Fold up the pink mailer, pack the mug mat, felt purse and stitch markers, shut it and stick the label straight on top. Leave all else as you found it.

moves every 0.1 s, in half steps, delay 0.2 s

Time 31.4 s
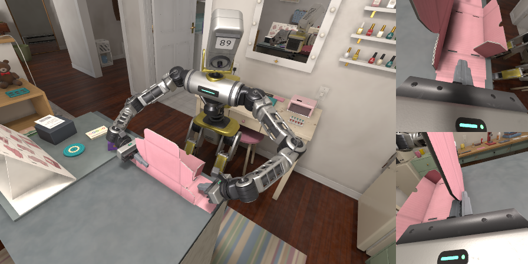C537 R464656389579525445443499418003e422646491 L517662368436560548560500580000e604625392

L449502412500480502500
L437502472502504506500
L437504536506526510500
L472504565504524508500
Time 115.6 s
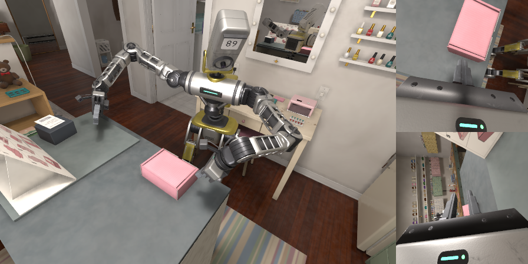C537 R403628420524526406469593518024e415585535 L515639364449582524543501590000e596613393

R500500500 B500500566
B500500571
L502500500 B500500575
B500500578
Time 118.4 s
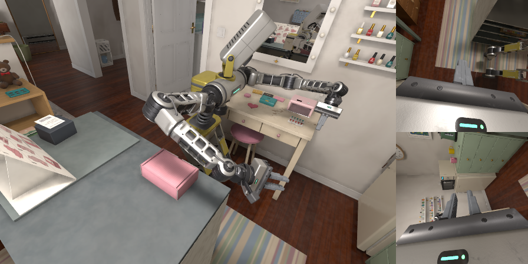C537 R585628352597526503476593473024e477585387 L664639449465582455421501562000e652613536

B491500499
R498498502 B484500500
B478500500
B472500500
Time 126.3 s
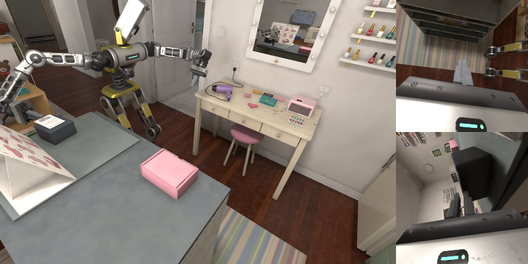C537 R323648449598513484487599506000e298595506 L502639554465582455422500563000e491613641

hold
R500496500
R498476500502500506500
R496454502504500508500
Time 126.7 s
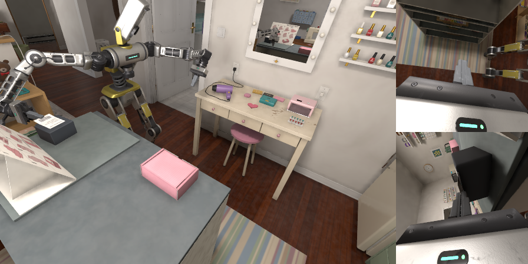C537 R323648449598513484488599506000e298596506 L502639554465582455422500563000e491613641

R502436504502500508500
R520432501502500506500
R558450502
R594472502
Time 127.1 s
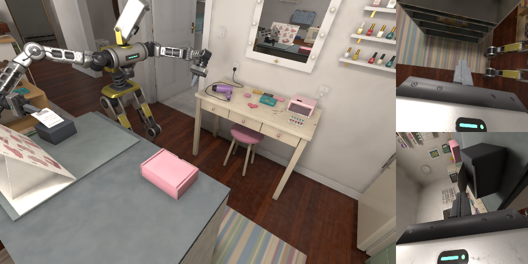C537 R323637449597518485483598508000e297588510 L502639554465582455422500563000e491613641

R614484502500498498500
R620488501e514472501
R624490501498498496500e514480497
R624488501
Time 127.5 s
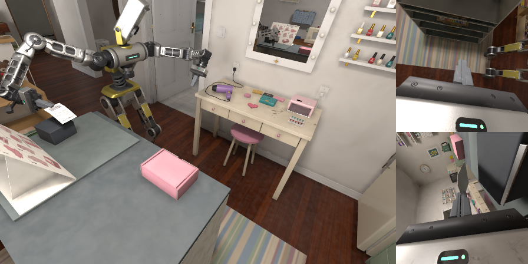C537 R343631450597519486482598508000e298578514 L502639554465582455422500563000e491613641

R624488501
R624492501500502498500
R624494501500502496500
R622494501
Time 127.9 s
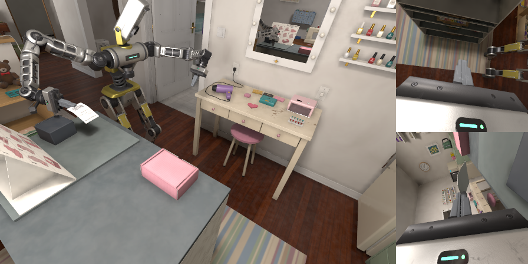C537 R370628450598517486484598507000e301575513 L502639554465582455422500563000e491613641

R622494503498504498500
R624494503498506498500
R624496503500508498500
R624498503500508498500
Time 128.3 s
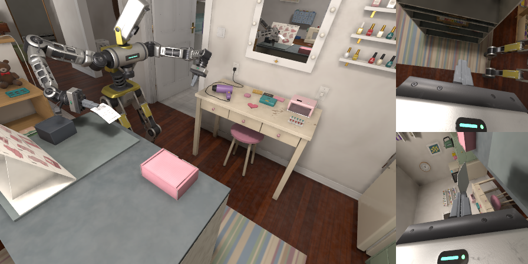C537 R397627451598516485485599506000e303580507 L502639554465582455422501563000e491613641

R624500503500510500500
R618500503500510500500
R586500503500508500500
R554500500500506500500
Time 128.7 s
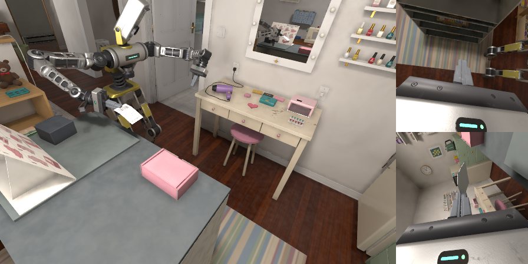C537 R423627452597515479486599507000e308593496 L502639554465582455422501563000e491613641

R538502499
R536502499500504500500
R536502501500504500500
R536498503500504498500e527528485 Le502500500
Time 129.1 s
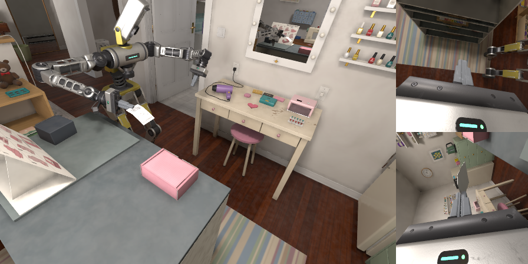C537 R435627453596515476486599508000e314606490 L502639554465582455422501563000e491613641

R540500502500504498500e533524483 Le502500500
R568500501500506500500
R592502504498508500500
R570504505
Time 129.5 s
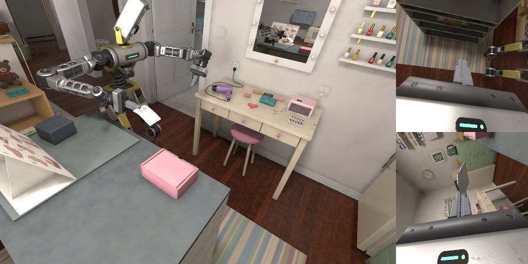C537 R444627453595515472487599508000e320612486 L502639554465582455422500563000e491613641

R528500501500504500500
R504498500
R500500500
hold
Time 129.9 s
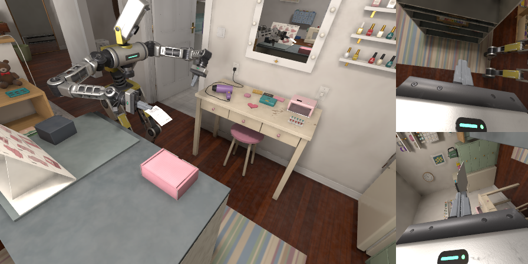C537 R456627454594515469487599508000e333620482 L502639554465582455422500563000e491613641

hold
hold
B503500500
B509500500
B515500500
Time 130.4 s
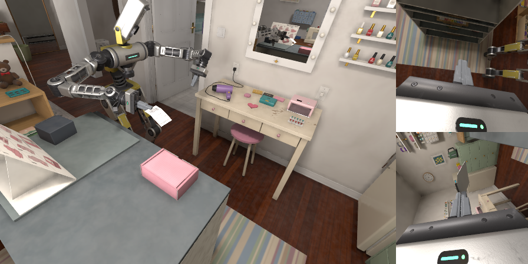C537 R456627454594515469487599508000e333620482 L502639554465582455422500563000e491613641

B521500500
B527500500
B533500500
B539500500
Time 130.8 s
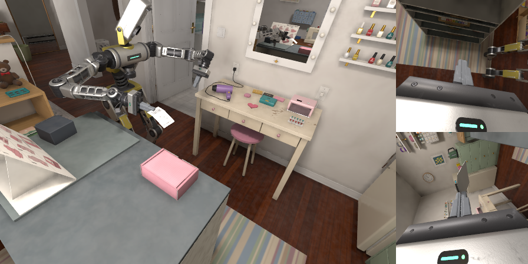C537 R460627451594515469487599508000e338620479 L507639551465582455422501563000e496613638

B544500500
B549500500
B553500500
B557500500
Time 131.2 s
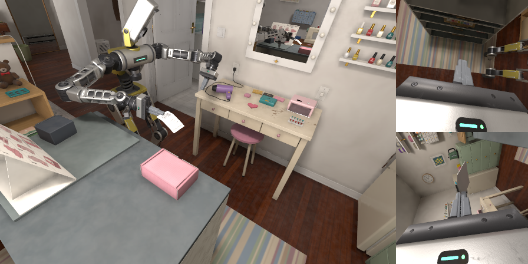C537 R474627441594515469487599508000e351620470 L520639542465582455422501563000e509613629

B561500500
B565500500
B567500500
B569500500
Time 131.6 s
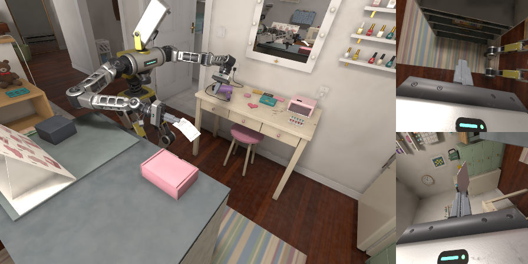C537 R494627428594515469487599508000e371620456 L540639528465582455422501563000e529613615

B572500500
B573500500
B574500500
B574500500
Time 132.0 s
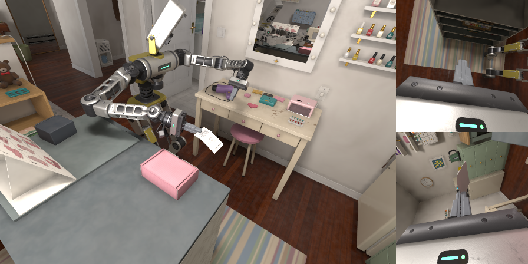C537 R519627411594515469487599508000e396620440 L565638512465582455422501563000e554613599

B574500500
B574500500
B573500500
B571500500
